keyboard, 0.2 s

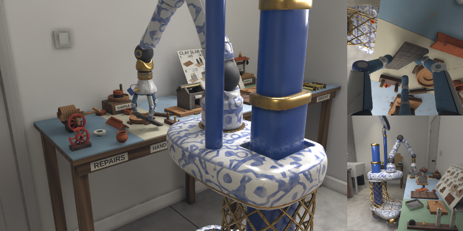R -122 376 1254, -2 100 1, -45 -2 89, 56, tips 0 -39 146, 27 17 150, -32 18 147. Base. Camera 442, -1 29 96, 100 3 0

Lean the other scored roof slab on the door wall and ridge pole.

> a1 r19 w39 i3 q1 j2 x15 thumb 0 -2 1
